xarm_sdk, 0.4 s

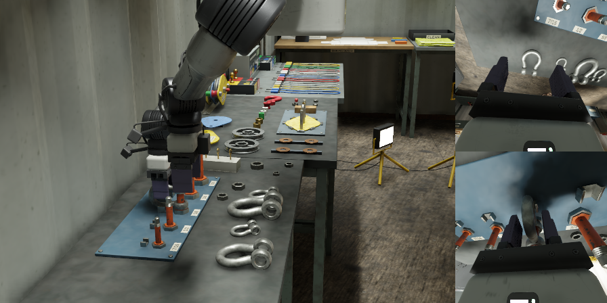R 342 113 64, 0 0 -100, -5 -100 0, 38. L 225 363 193, 0 0 -100, 0 -100 0, 76. Base. Camera -12 1426 597, 14 -94 -31, -99 -14 -2
right.set_servo_cartesian([342.2, 113.2, 63.5, -179.8, 0.2, -2.9])
right.set_gripper_position(342)
left.set_servo_cartesian([225.0, 363.5, 193.3, 179.8, 0.1, 0.2])
left.set_gripper_position(689)
base.move(0.0, 0.0, 0.0)

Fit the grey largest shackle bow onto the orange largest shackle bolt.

right.set_servo_cartesian([341.7, 104.7, 104.5, -180.1, 0.1, -4.2])
right.set_gripper_position(469)
left.set_servo_cartesian([211.0, 339.5, 184.5, 179.8, 0.1, 0.2])
left.set_gripper_position(850)
